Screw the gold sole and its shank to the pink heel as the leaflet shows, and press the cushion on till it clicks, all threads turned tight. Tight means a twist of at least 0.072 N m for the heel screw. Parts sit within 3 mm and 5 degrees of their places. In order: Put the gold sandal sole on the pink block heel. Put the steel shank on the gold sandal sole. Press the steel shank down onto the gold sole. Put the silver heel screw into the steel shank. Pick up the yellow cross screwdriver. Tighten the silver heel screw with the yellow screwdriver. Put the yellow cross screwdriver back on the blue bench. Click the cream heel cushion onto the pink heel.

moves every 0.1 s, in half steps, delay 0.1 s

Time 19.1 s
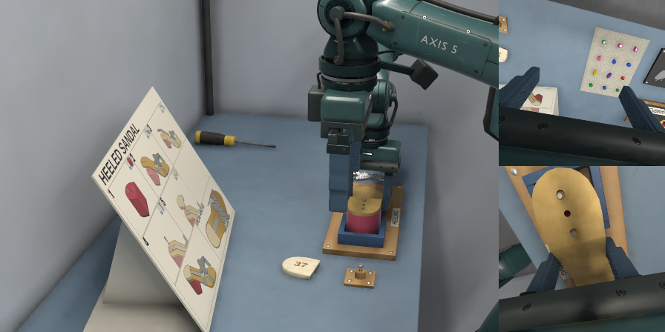C522 R554656579500600500404500529059e575589650 L528594462501600500477500403110e594557430

R500502500
R500500500500500500500
hold
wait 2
R500500500500500500516
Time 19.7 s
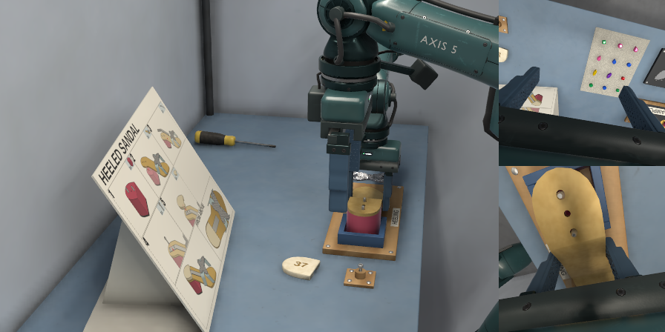C522 R554656579501600500404501529059e575589650 L528594462501600500477500403110e594557430

hold
hold
hold
hold
R500496500
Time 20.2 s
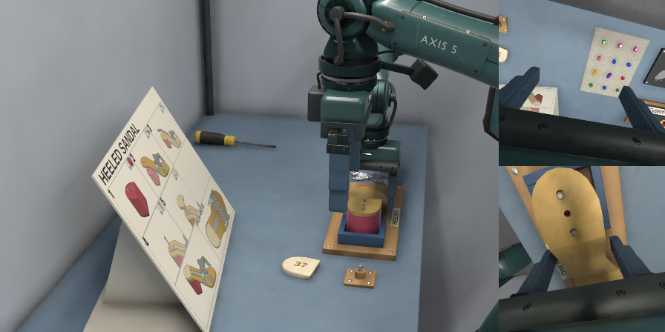C522 R554656579501600500404501529075e575589650 L528594462501600500477500403110e594557430

R500488500498500502500
R500474500
R500460502
R501448514
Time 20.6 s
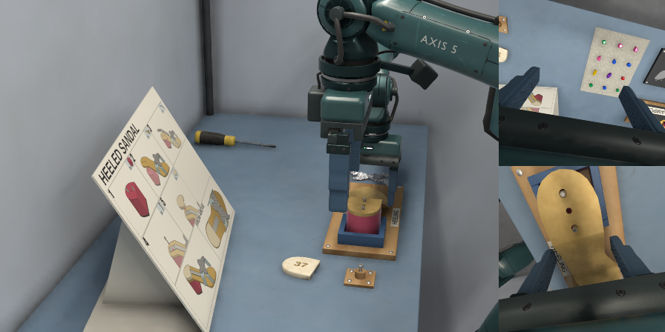C522 R554652579500600499404500529075e576588650 L528594462501600500477500403110e594557430

R501446528502500500460
R503452554506500497460
R505462578510498497460
R505476598512496497468
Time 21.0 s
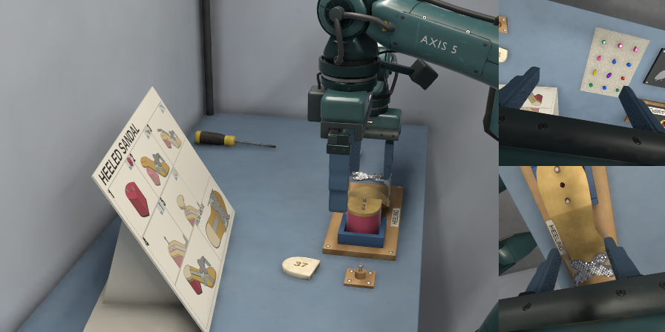C522 R554641590501600503404500528052e581581658 L528594462501600500477500403110e594557430

R504488610514496497500
R505500620514498497500
R506510626516498497500e568498558
R508522624516496497500e567502552
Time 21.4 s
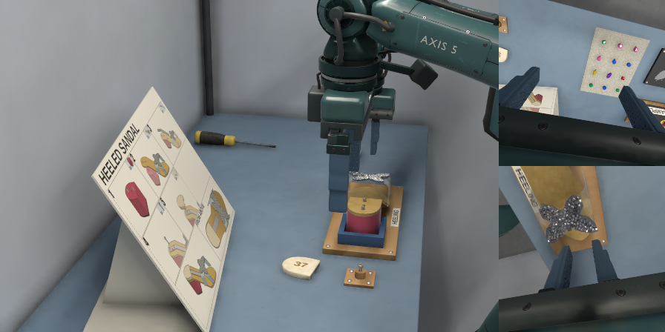C522 R556640611503599511404500526029e591580668 L528594462501600500477500403110e594557430

R507530618514496497500e562510542
R507542614514498497500e558516537
R504548610514498497500
R503554598514496499500
